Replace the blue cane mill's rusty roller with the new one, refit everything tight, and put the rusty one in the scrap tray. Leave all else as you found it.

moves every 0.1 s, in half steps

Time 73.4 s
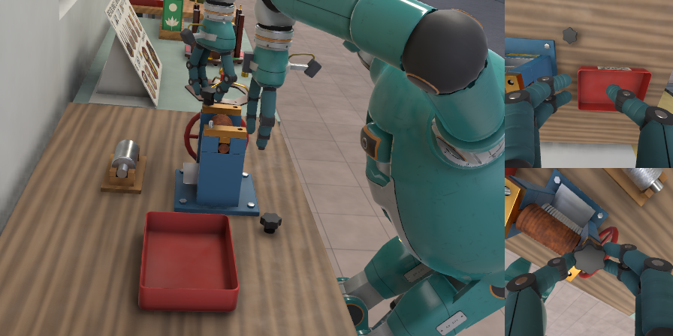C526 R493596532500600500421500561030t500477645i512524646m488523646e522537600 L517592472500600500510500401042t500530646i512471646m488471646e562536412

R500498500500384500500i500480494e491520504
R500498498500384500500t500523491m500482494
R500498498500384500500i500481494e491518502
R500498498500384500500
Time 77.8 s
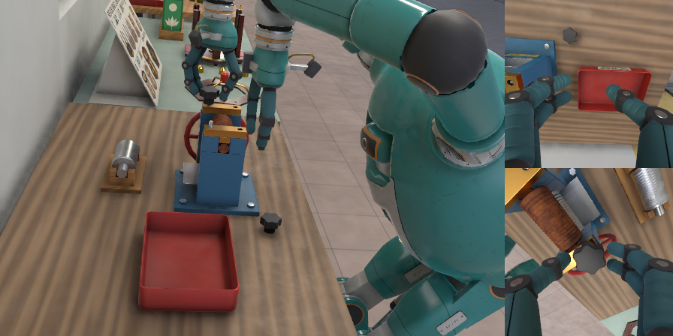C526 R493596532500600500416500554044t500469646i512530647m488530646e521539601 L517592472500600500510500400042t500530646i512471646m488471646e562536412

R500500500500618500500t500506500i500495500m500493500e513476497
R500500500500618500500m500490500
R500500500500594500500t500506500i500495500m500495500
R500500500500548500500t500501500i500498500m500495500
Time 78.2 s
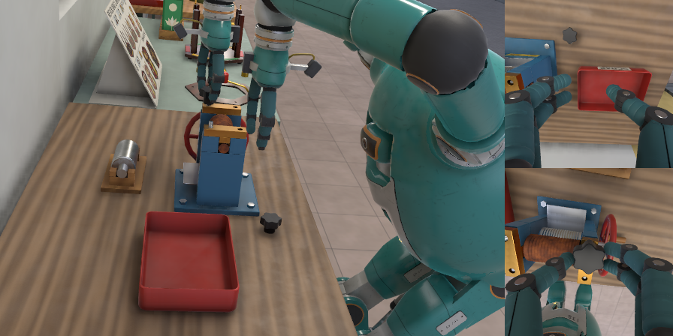C526 R493596532500600500476500597034t500474646i512526647m488524647e523535600 L517592472500600500510500400042t500530646i512471646m488471646e562536412

R500500500500514500500t500511497i500492498m500492498
Rt500522492i500485495m500484495
Rt500524490i500483494m500482493
R500500500500478500500t500523491m500482494e502498500
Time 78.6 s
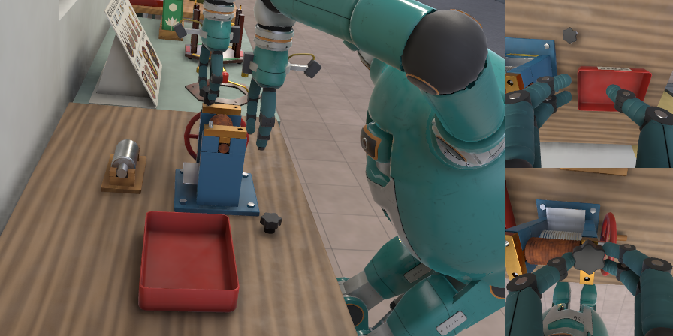C526 R493596532500600500476500597030t500476645i512524646m488523646e523535600 L517592472500600500510500400042t500530646i512471646m488471646e562536412

R500498500500434500500i500484495
R500498500500402500500
R500498500500390500500t500521492e490520508
R500498498500388500500
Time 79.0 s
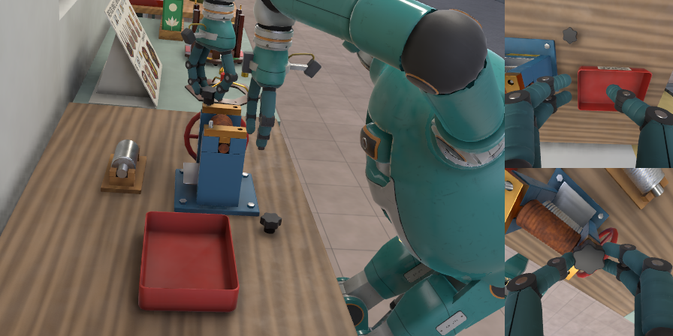C526 R493596532500600500418500557030t500476645i512524646m488523646e522538601 L517592473500600500510500400042t500530646i512471646m488471646e562536412

R500500498500388500500
R500498498500388500500t500523491i500483495e491518502
R502498499500388500500t500525490i500481494m500479493
R502500499500388500500t500528488i500479493m500477492e493516502
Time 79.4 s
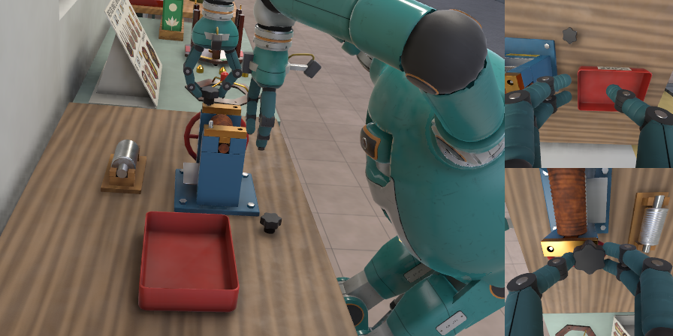C526 R493596532500600501401500487030t500476645i512524646m488523647e519542601 L517592472500600500510500400042t500530646i512471646m488471646e562536412

R502500499500390500500t500528487i500477492m500476491
R503498497500388500500i500478492
R503498497500388500500t500527488m500477491e492518500
R503500497500388500500
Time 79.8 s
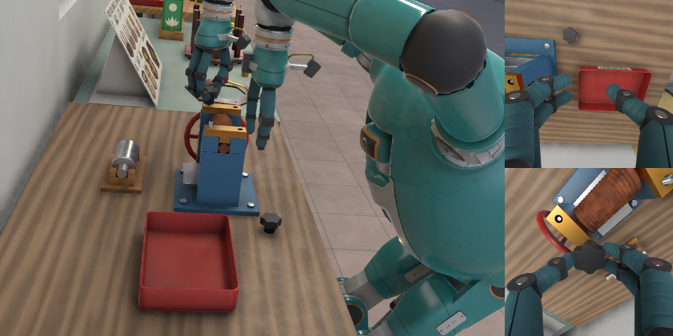C526 R493596532500600500452500412030t500477645i512524646m488523647e518546602 L517592473500600500510500401042t500530646i512471646m488471646e562536412

R505500497500388500500e493514496
R504498499500388500500
R504498499500388500500
R504498499502388500500e495512497
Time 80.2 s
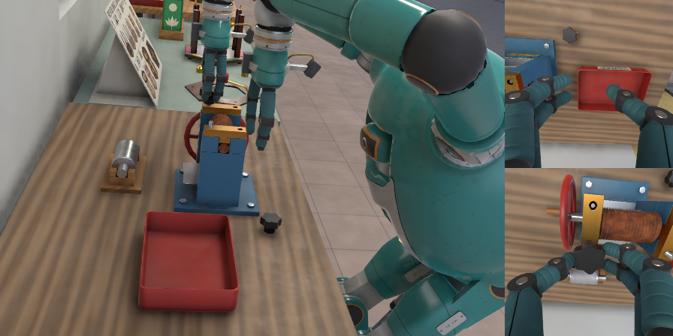C526 R492596532500600500534500406030t500477645i512524646m488523647e516551602 L517592472500600500510500401042t500530646i512471646m488471646e562536412

R504500499502388500500
R504500499500388500500
R504498501500388500500e496512499
R504498501502388500500
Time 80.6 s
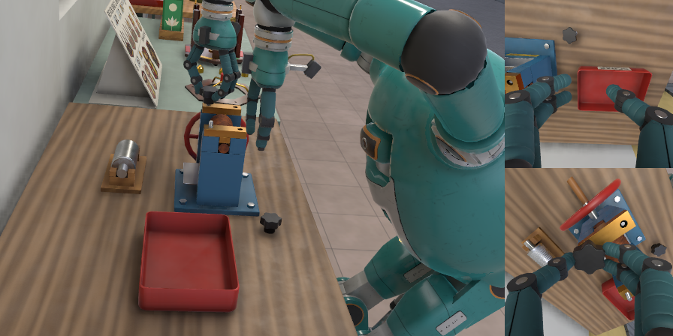C526 R492596532500600500593500462030t500477645i512524646m488523646e515553601 L517592472500600500510500400042t500530646i512471646m488471646e562536412

R504500501502388500500
R504500501500388500500e496512499
R501500502500388500500
R502500500500388502500
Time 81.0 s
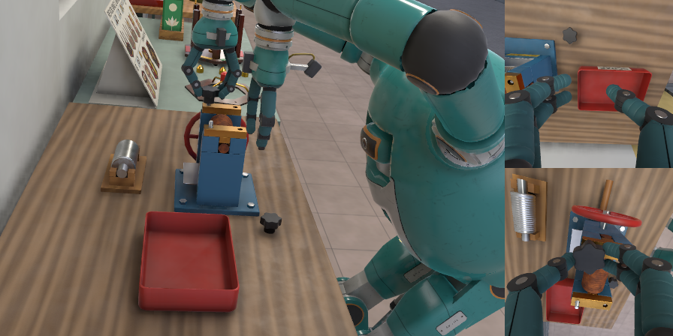C526 R493596532500600500594500534030t500477645i512524646m488523646e514556601 L517592472500600500510500400042t500530646i512471646m488471646e562536412

R502500500500388502500e496512499
R500496500502410500500
R500490500502454500500
R500482500500486500500t500525489i500480493m500478492
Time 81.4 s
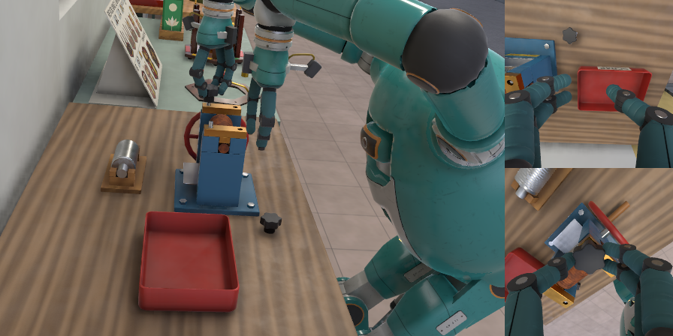C526 R493594531500600500556500583030t500477645i512524646m488523646e513558600 L517592472500600500510500400042t500530646i512471646m488471646e562536412

R500472502t500519493i500485496m500483494e506478499
R500474500e508474500
hold
Ri500484495
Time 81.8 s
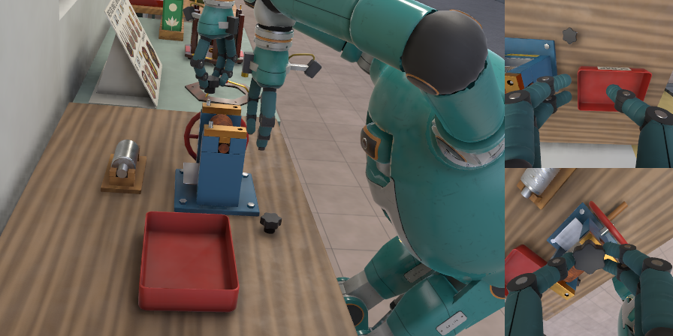C526 R493590532500600500556500583030t500476645i512524646m488523646e514554599 L517592472500600500510500400042t500530646i512471646m488471646e562536412

hold
R500500500
R501496504500504500500 L497498505
R503486513500512500500 L491494518
R506490532500526500500 L482490541
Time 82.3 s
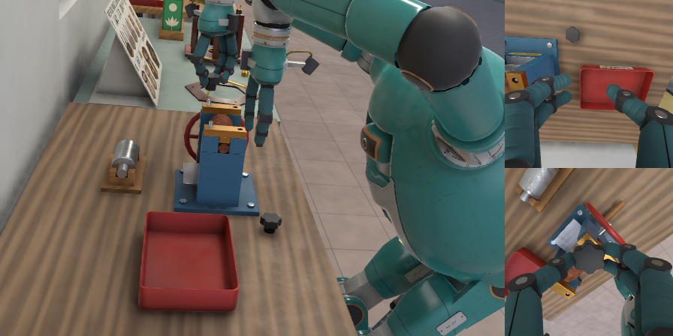C526 R493589533500600500561500579030t500476645i512524646m488523646e515554600 L516591475500600500510500401042t500530646i512471646m488471646e561535414

R512514561500544500500 L467484566502500500500
R516544584500564500500 L458484587504500501500
R518564595500584500500e533520603 L453488598504500501500
R518578593499596498500t500521492i500483495m500481493e541522603 L455502590
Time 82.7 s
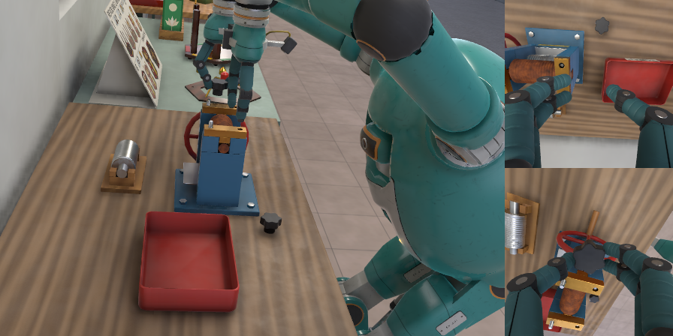C526 R497599552499600500593501537030t500476645i512524646m488523646e519557618 L507588494500600502510502401042t500530646i512471646m488471646e550532428

R520586587499604498500t500524490i500481494m500479492e545522593 L464522572502500500500
R517592582500602498500t500526489i500479493m500477491 L476534546
R514596576500592498500t500528488i500478492m500476491 L489538518501500502500
R513600565500576500500t500527488 L497530503
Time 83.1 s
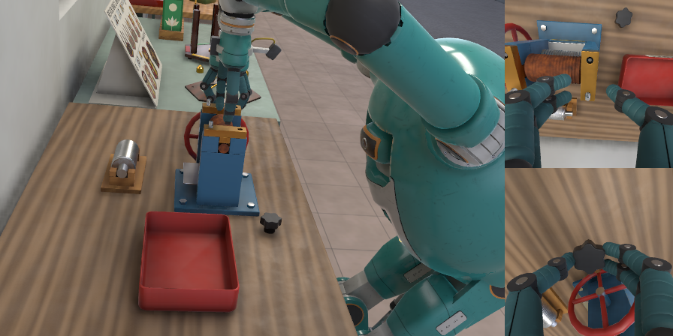C526 R501617567500600500596500473030t500477645i512524646m488523646e530562636 L503595503500600503510503401042t500530646i512471646m488471646e542533437

R512602552500558500500
R507592537500538500500
R503570519500520500500
R501546506500508500500t500525490i500480494m500478492e500512502
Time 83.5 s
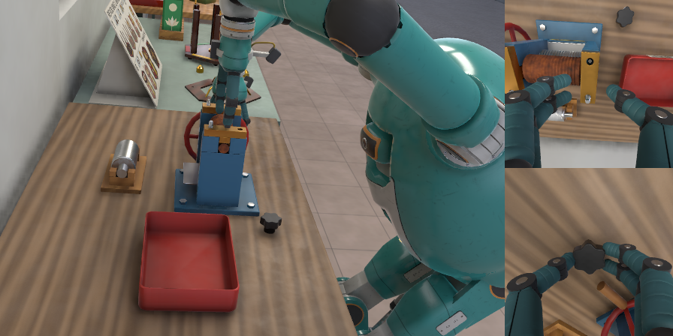C526 R503638576500600500583500444030t500477645i512524646m488523646e534569643 L503596503499600503510503401042t500530646i512471646m488471646e542534437

R500528500t500522491i500482494m500480493e497506497
R500516500t500512496i500490498m500489497e499502498 L500502500
R500508500t500501500i500499500m500499500
R500502500t500499500i500501500m500501500
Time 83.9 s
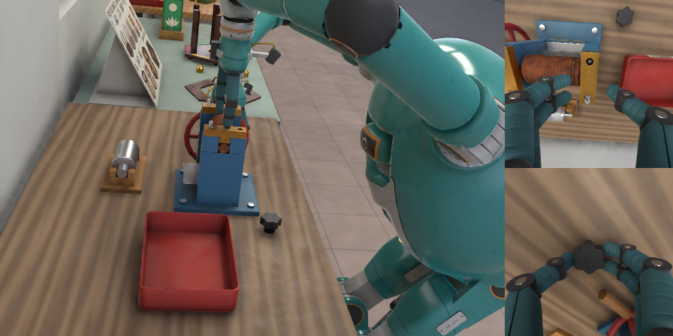C526 R503641576500600500583500444033t500475646i512525647m488524647e534570643 L503597503499600503510503401042t500530646i512471646m488471646e542534437

Rt500498500i500503500m500502500
Rt500497500i500504500m500503500
Rt500494500i500506500m500507500
Rt500494500
